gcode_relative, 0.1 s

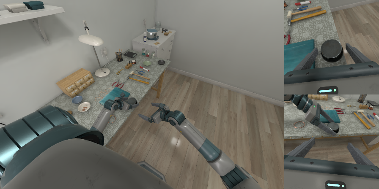R 490 223 87, 20 80 -57, 97 -24 0, 128. L 532 394 22, 75 -5 -66, -7 -100 -1, 110. Camera 120 42 734, 56 34 -76, 52 -86 0

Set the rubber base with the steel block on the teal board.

T2 G91 G1 X0.0 Y0.0 Z0.0 A0.0 B0.0 C0.0 S80.5
